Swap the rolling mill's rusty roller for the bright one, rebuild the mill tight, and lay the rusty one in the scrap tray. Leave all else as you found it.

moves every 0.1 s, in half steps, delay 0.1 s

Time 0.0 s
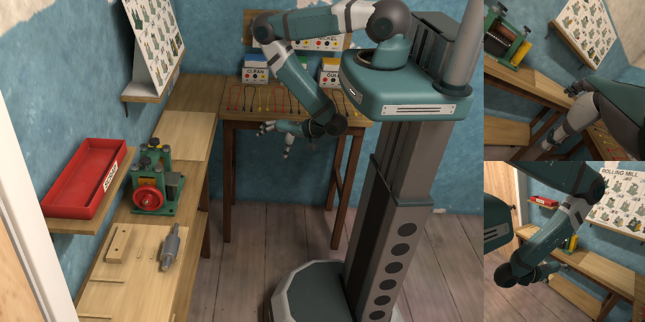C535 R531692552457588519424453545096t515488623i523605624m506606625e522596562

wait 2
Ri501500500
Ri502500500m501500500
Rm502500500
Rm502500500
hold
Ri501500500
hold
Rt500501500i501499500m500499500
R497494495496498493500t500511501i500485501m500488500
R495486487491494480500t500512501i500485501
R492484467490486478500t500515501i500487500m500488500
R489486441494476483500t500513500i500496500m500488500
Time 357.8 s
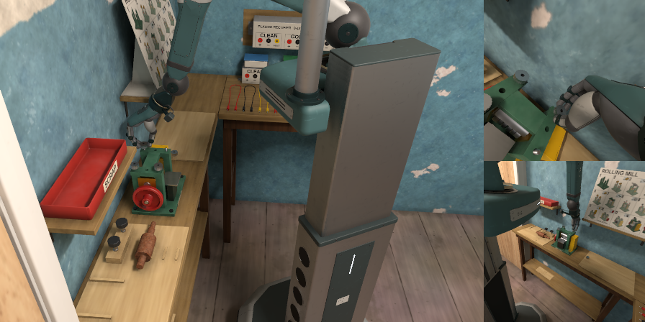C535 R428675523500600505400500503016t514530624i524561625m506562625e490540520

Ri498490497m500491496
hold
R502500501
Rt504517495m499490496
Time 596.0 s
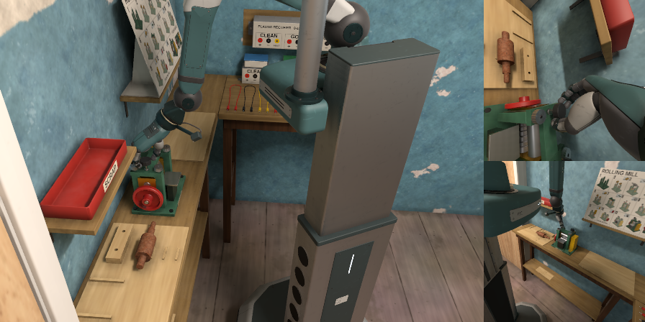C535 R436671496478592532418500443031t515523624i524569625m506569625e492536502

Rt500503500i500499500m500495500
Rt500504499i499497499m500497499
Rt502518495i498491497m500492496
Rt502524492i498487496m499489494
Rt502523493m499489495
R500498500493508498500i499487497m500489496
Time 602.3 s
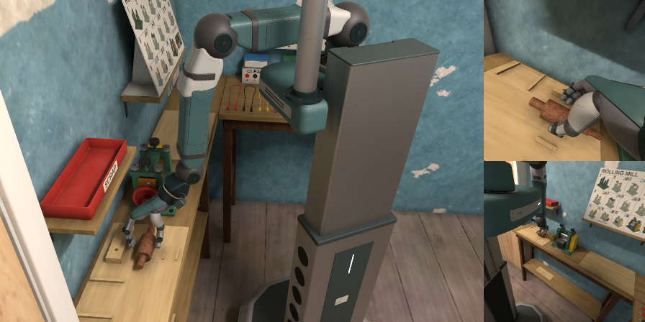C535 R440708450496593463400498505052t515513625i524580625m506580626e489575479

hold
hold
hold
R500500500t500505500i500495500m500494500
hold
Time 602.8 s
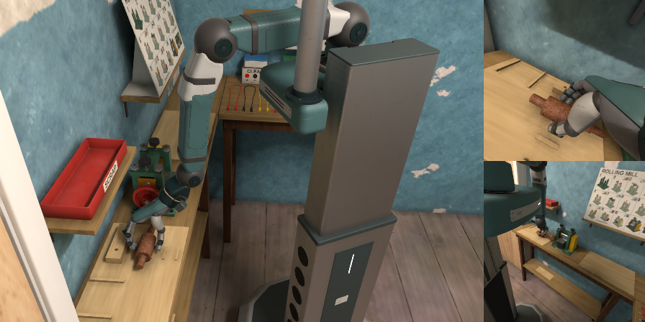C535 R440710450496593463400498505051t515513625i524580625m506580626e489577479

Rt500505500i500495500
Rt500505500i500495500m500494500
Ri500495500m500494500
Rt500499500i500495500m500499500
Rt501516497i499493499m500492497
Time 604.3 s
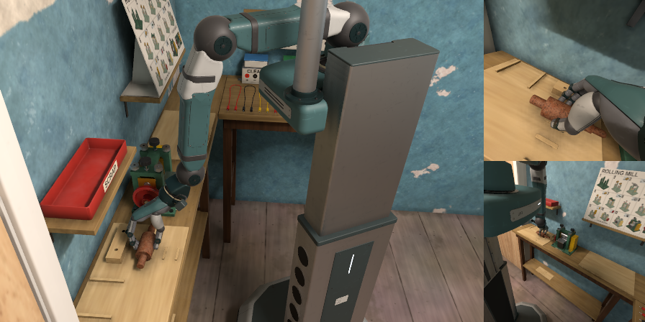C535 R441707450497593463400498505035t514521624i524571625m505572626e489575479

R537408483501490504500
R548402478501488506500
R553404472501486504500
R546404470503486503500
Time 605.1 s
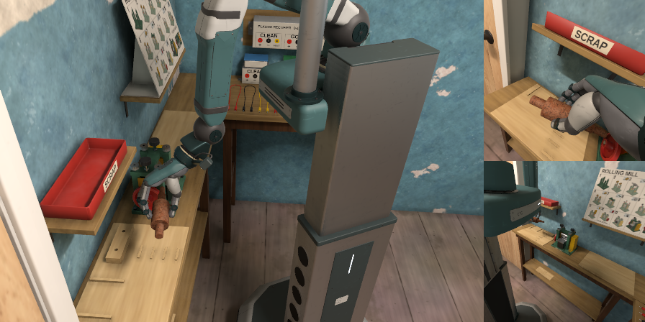C535 R456668440498593464401493489035t514521625i524571625m505572626e501538475

R501400479502494501500
R496408483500496502500
R492418485500496502500
R480416484501496504500
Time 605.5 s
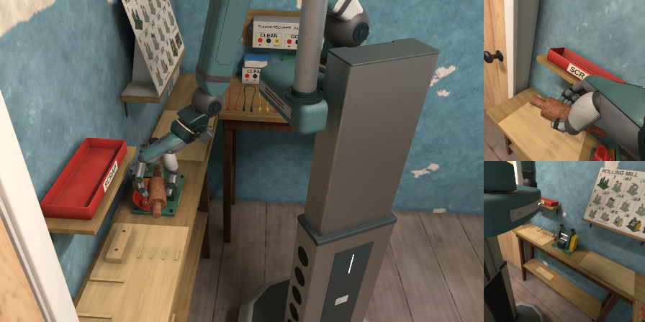C535 R456648436498594465402492484035t514521625i524571625m505572626e511522479

R468412485500498506500
R452416487497500511500
R436424491496502516500
R420440495495502520500
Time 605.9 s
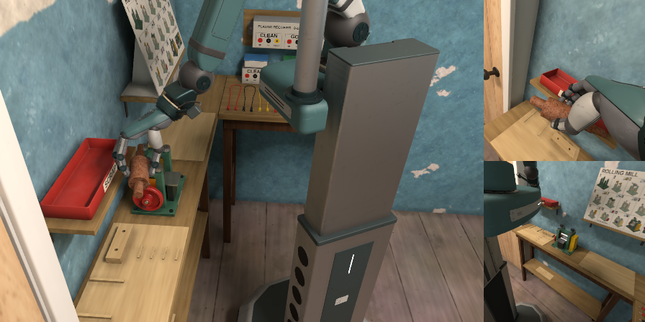C535 R447631433492593464402486484035t514521625i524571625m505572626e518513483

R411458497491504523500
R416478500491504523500
R425488504493504520500
R450494504496504516500t507544481i497478493m501477490
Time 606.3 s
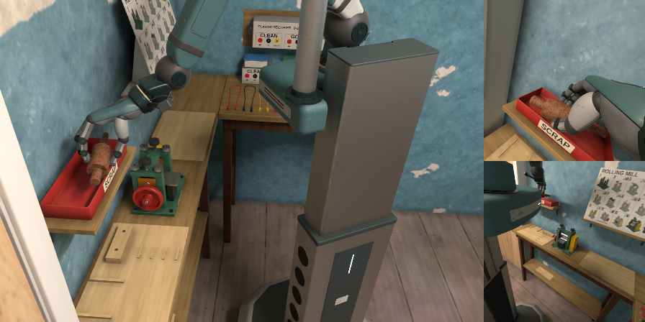C535 R427624432477589460406470487035t514521625i524571625m505572626e514516484

R470494505497502511500
R489494505
hold
hold
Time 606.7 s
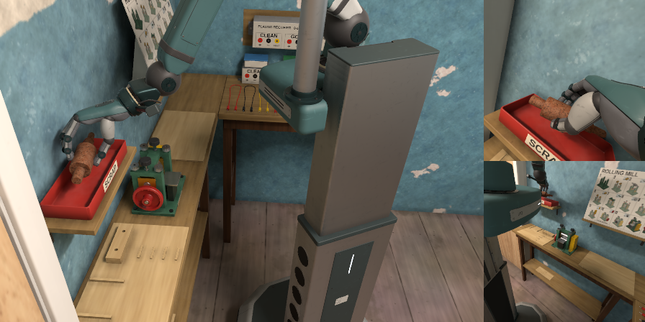C535 R421624432471586459407464489035t515521625i524571625m507571626e510520484

hold
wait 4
R497510505498502499500
R489528507494506500500
R491536504
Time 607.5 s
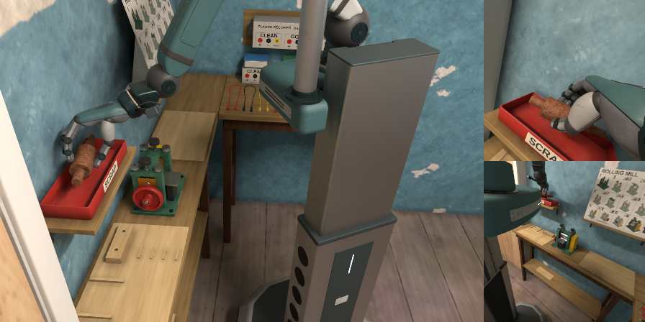C535 R420627433471586458407464491035t515521625i524570625m507571626e509521484

R497534503498502500500
R502522501
R503510503
R503502503
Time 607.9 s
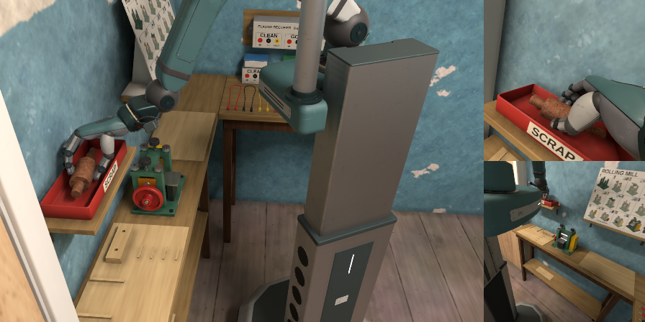C535 R419634433470585457407464493035t515521625i524570625m507571626e505527482

R502498501
R502496501t507545480
hold
hold
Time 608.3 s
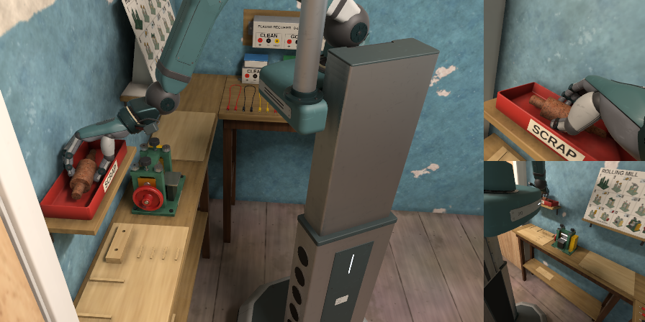C535 R419635433470585457407464493035t515521625i524571625m507571626e504528482

R502500501t503524493i498489497m499488496
Rt499500500i500499500m500499500
Rt499498500i500502500m500502500
Rt500497500i500504500m500504500
Rt500493499i500509500m500508499
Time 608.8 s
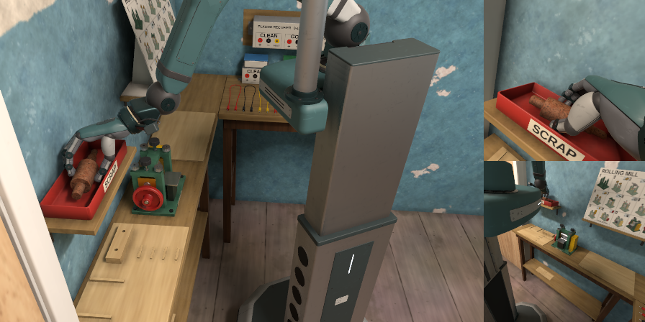C535 R419635433470585457407464493039t515518625i524571625m506572626e504528482

Rt500495499i500507500
Rt499496499i500502500m500502499
Rt499499500m500499500
Rt499500500m500498500
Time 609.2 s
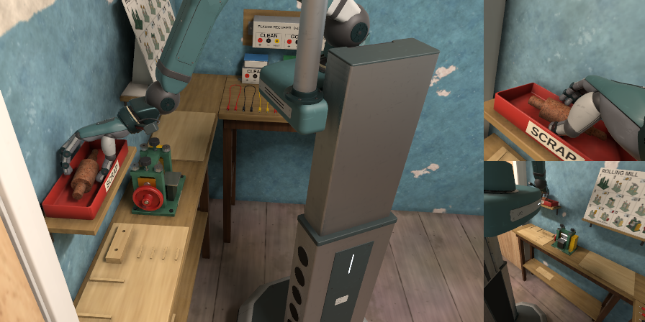C535 R419635433470585457407464493049t516515624i524579625m506579625e504528482

Rt499500500
R500500500t500501500
hold
Rt500501500
Rt500501500
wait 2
R498498500
hold
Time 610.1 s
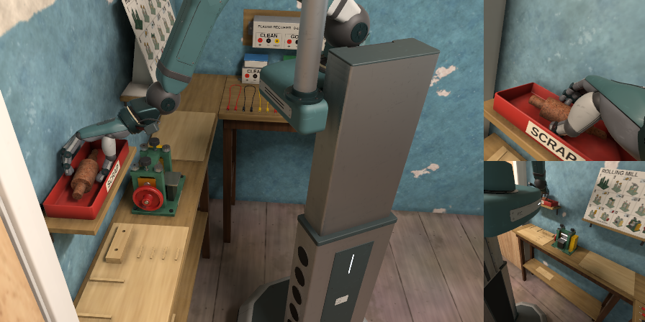C535 R419635433470585457407464493047t515516624i524577625m506577625e504528482

R500500500t500501500
hold
R500496500t500502500
R500478500
R502458500
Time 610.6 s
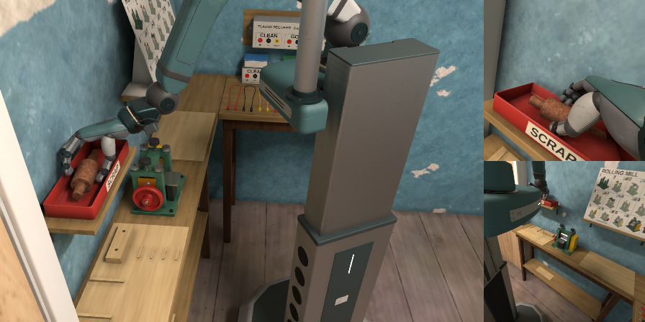C535 R419635433470585457407464493047t515516624i524577625m506577625e504528482

R504446501t501503500
R513444501
R542456502500498500500t500500501
R573470505500496500500t500499500
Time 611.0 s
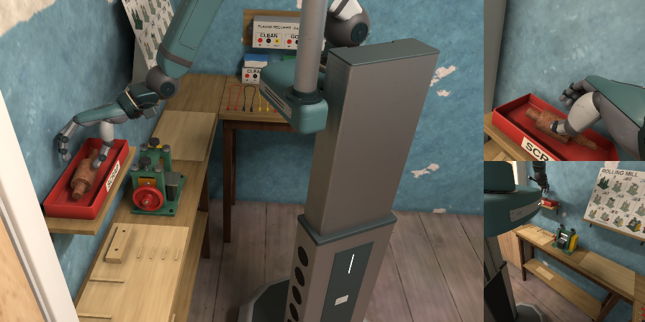C535 R420624433470585457407464493045t515518624i524577625m506577625e509521484

R588478507500494500500
R593480508500494500500
R590482507500492500500
R585484504501492498500
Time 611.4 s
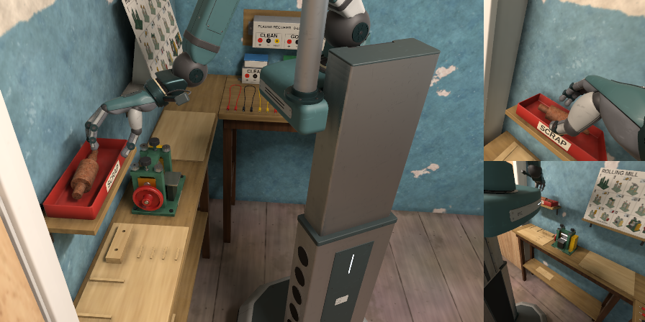C535 R437619434472585455408463489046t515517624i524577625m506577625e519511486

R571488503501494498500
R556490503500494500500
R539494501
R522496499
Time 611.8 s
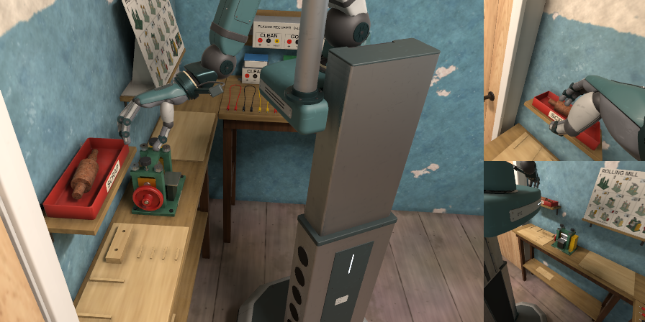C535 R453616436474585454408464485046t515517624i524577625m506577625e528505489

R510498498
R504500499
hold
R502500500500500500500
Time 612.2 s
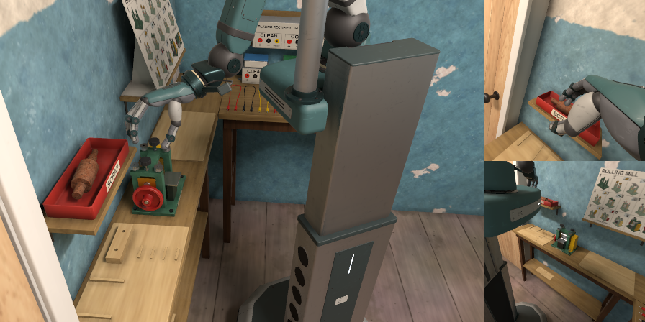C535 R456615436475585454408464484046t515517624i524577625m506577625e529504489

hold
hold
hold
hold
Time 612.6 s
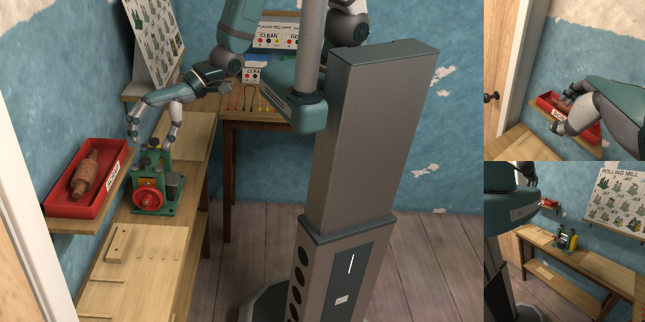C535 R456615436475585454408464484046t515517624i524577625m506577625e529504489

hold
hold
hold
hold
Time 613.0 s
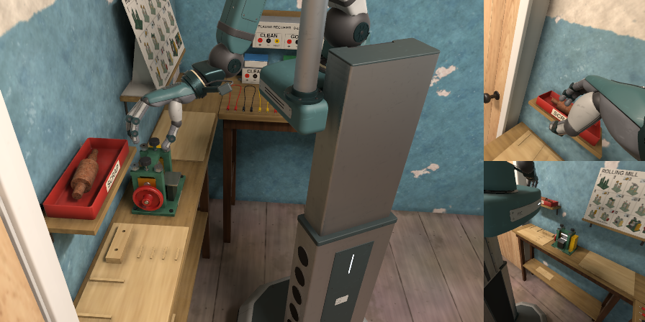C535 R456615436475585454408464484046t515517624i524577625m506577625e529504489

done
